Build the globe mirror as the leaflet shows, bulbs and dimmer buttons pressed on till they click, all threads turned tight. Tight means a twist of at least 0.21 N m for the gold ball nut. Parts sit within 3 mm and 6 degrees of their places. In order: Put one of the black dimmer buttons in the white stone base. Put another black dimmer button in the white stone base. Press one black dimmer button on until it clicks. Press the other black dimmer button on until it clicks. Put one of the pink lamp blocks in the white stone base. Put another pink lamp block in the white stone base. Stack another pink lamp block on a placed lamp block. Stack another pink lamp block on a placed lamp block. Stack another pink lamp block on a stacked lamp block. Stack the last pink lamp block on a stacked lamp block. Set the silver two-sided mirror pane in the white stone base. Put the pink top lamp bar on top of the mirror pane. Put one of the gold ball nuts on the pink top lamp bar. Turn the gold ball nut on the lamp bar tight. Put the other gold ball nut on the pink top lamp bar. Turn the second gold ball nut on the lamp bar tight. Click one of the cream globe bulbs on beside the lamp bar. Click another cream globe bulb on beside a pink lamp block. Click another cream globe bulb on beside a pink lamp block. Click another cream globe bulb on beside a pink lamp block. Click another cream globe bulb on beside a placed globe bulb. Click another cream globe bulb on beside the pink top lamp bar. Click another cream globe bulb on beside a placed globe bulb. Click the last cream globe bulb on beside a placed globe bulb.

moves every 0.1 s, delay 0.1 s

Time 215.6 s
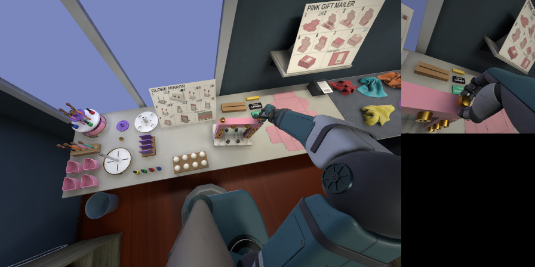C567 R578657338491599505544499590020t513528624i525563626m506563625e552544248 E580567

R503501496515527518500t504512497i498491497
R502501495518526517500t504513497m500496499
R501502495520523516500
R501502496519519513500
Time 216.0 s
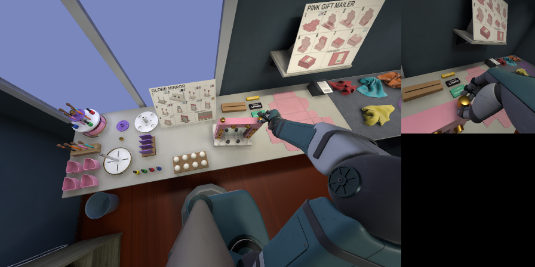C567 R578657338472590534577499564020t513527625i524563626m506563625e553543247 E580567

R501502496516513510500
R500501498510507506500t503512497i498492498m500497499
R500500499
hold
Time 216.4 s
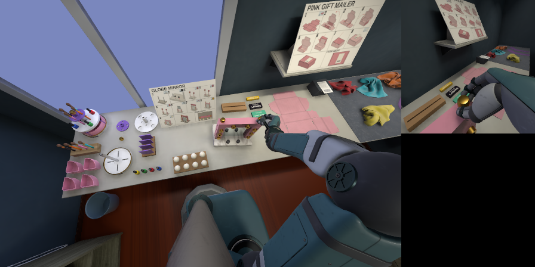C567 R578658337469574560589500546020t514527625i524563626m506563625e555545248 E580567

R500500500500500500500
Rt502509498i499493498m500498499
Rt501503500i500498500m500499500
Rt500499500i500501500m500501500
Rt500497500i500503500m500503500
Rt500495499i499505499m500505500
Rt501495499i499509499m500507500
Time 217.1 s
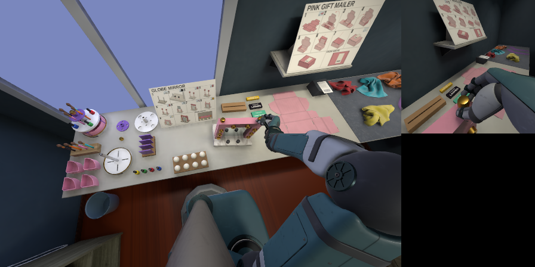C567 R578658337469574560589500546024t514525625i524565626m506564625e555545249 E580567

Rt501498500i500506500m500505501
Rt501500500i500502500
R500499500498499499500
R500496501491492492500t500501500
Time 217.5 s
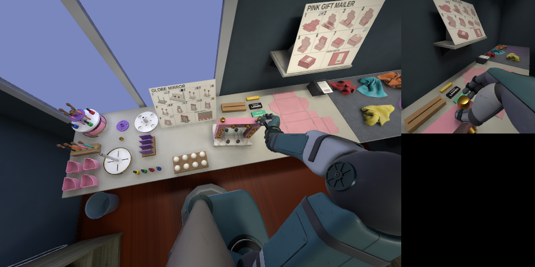C567 R578658337469574560589500546035t515521624i524572626m506571625e555545249 E580567

R499493503484483485500
R498491505477474479500t500501500
R498490507472466477500
R497492507471461477500
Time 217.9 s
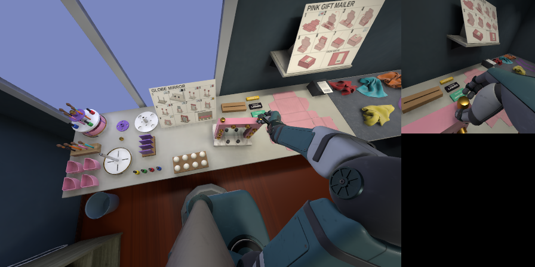C567 R578656338475591534574496567034t515522624i523571626m506571626e553543246 E580567

R496496506472458479500
R495499505473456482500
R495500505474454484500
R494500504476452487500
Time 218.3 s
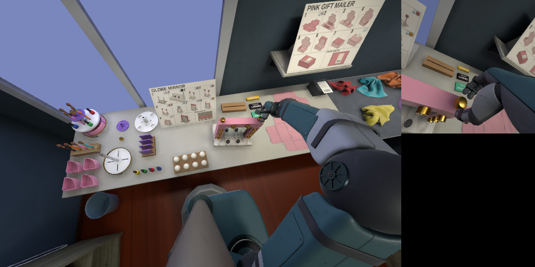C567 R578654339502599485522514596033t515523624i523571626m506571626e552546250 E580567

R494500502477452490500
R494501500478451493500
R495501499479450496500
R496500498482449498500
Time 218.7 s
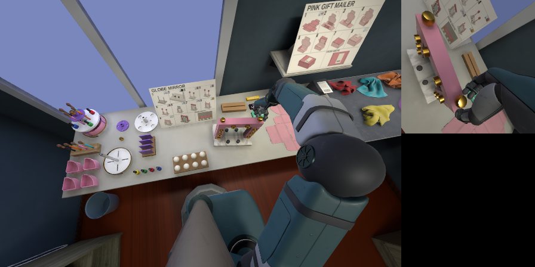C567 R577654339537587467459548578033t515523624i523571626m506571626e552555259 E580567

R497500497486448500500
R498500494491447500500
R499500492497446500500
R500499492500446500500
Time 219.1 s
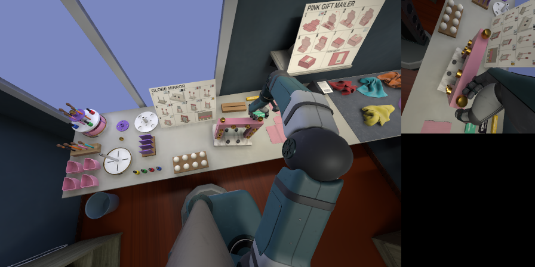C567 R576654338559580488422560516033t515523624i523571626m506571626e550560264 E580567

R502499492500446500500
R504502493500445500500
R505504494500446500500
R504504496499455500500
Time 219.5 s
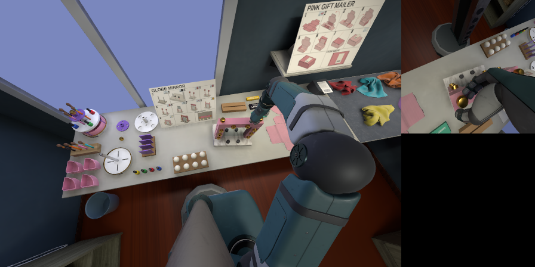C567 R577654337545580541441561447033t515523624i523571626m506571626e550552257 E580567

R504505497499465500500
R502503499500480500500
hold
hold
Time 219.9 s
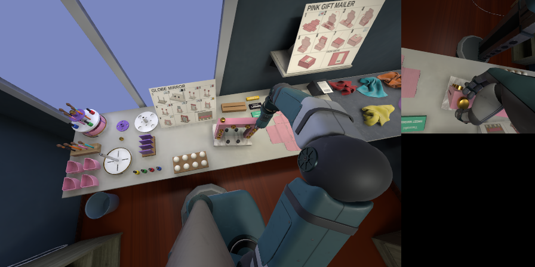C567 R577656337524580555468560427033t515523624i523571626m506571626e551551256 E580567

R500500500
Rt500505500i500494500m500495500
hold
Ri500494500m500494500
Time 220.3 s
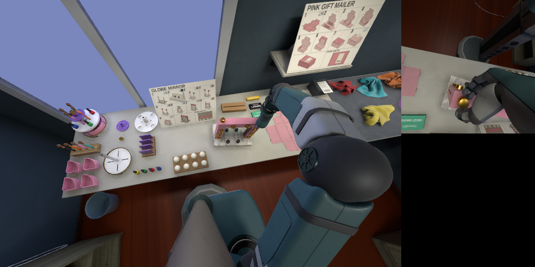C567 R577656337524580555468560427026t515526624i523567626m506568626e551551257 E580567

Rt500504500i500494499m500499499
Rt500504500i500493499
Rt500504500i500499499
Rt500501500i500498500m500499500
Rt500507498i499495498m500496499
Rt501512496i499491498m500493498
Rt501509497i499493498m500494498
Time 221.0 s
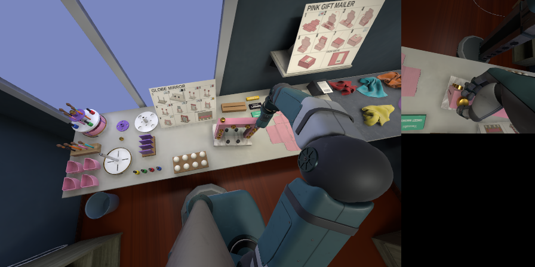C567 R577656337524580555468560427020t515530624i524564626m506567625e551551257 E580567

R500500500500502500500t501505498i499494498m500495498
R499501502500514500500t500501500i499496499m500497499
R497502503500528500500
R496502505500542500500
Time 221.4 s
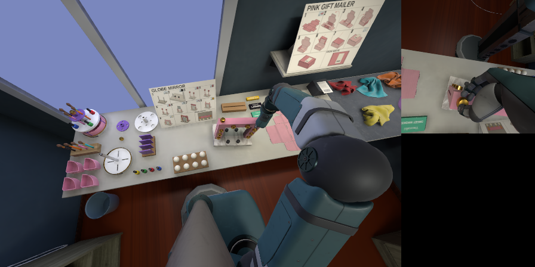C567 R577656337532580551458560432016t515532623i524562625m506565624e550552258 E580567

R496502507500552500500
R497502509500556500500
R499502509500556500500
R501502509500556500500
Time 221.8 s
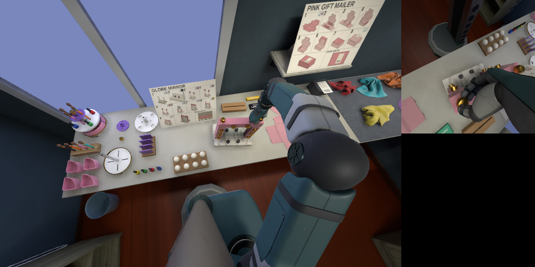C567 R576656338558580515423560480016t515532623i524562625m506565625e550558263 E580567

R503502509500556500500
R505502508500557500500
R507502507501557500500
R508502505501556500500
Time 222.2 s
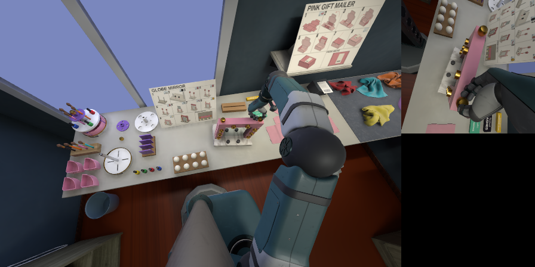C567 R576656339550580466434560545016t515532624i524562625m506565625e553565267 E580567

R509502503500556500500
R510502502500557500500
R510502500500557500500
R510502498500556500500
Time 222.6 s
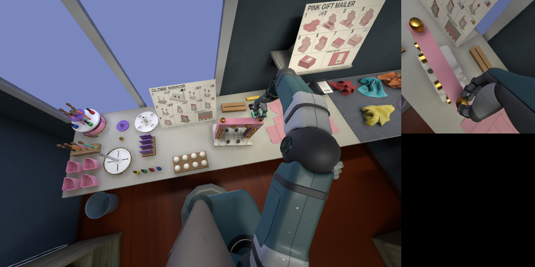C567 R577656340514580441481560578016t515532624i524562625m506565625e556569268 E580567

R509502496500556500500
R508502494500557500500
R507502493500557500500
R506502492500556500500
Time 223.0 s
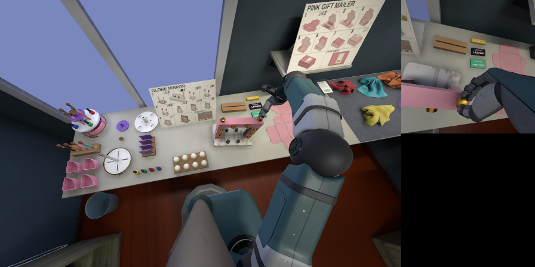C567 R579656340465580451546560565016t515532624i524562625m506565624e559567266 E580567

R504502491500556500500
R502502490500557500500
R500502490500557500500t502503499
R498502491500556500500
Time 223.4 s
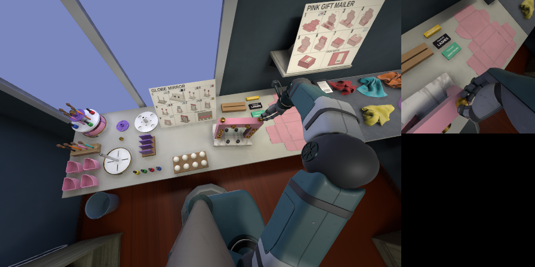C567 R580656339440580494579560509016t514531624i524561625m506564624e559559261 E580567

R496502492499556500500t503505499i499497499m500499500
R495501493499557501500
R493502494500556500500
R492502496500556500500
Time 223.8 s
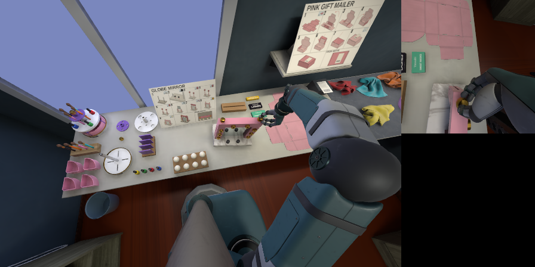C567 R579656337455580541559560447015t515532623i524561625m506564624e557553256 E580567

R492502498499555500500
R492502500499547501500
R494502501499536500500t502502500m500497499
R496502502500521500500
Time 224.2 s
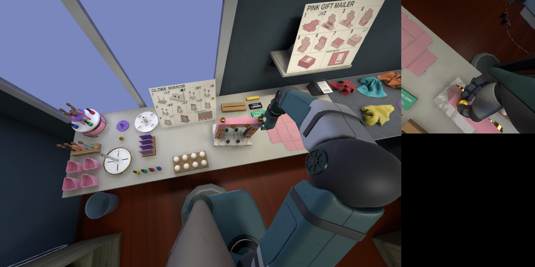C567 R578656337497580560504561420015t516533623i524561625m506565625e553551255 E580567

hold
R500502502
hold
Rt500502500i500498500
Rt500501500i500499500m500499500
Rt500499500i500501500m500501500
Rt500496500i500503500m500503500
R500502502t500494500i500505500m500506500
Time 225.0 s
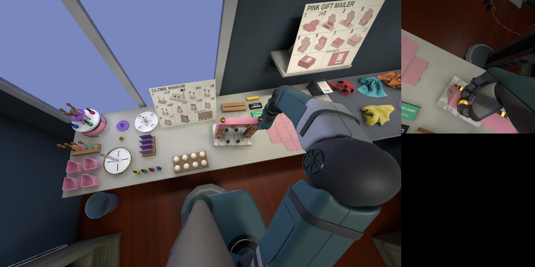C567 R578656337508579560489561421015t516533624i524562625m506565625e552551256 E580567

Rt500491501i500509500m500507501
Rt500491501i499509500m500503501
Rt500495501i500504500
R500500499499498500500t500499500
